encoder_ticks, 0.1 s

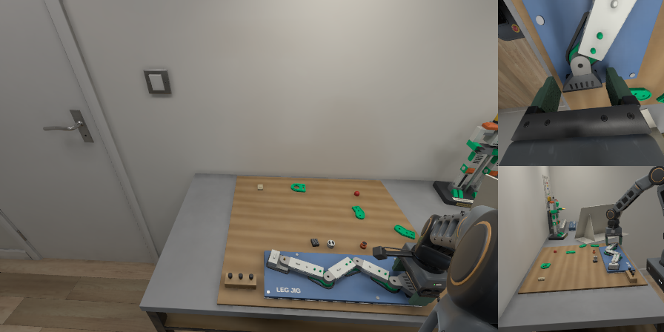R joints 36 12 121 0 47 53, 359 -218 48, 0 0 -100, 100 1 0, 76. Torso joints 356. Base. Camera 28 173 622, 82 6 -57, 7 -100 0
2460,2179,3429,2050,2581,2652,76,356,0,0,2048

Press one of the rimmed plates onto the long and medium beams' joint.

2458,2164,3418,2050,2608,2648,76,356,0,0,2048
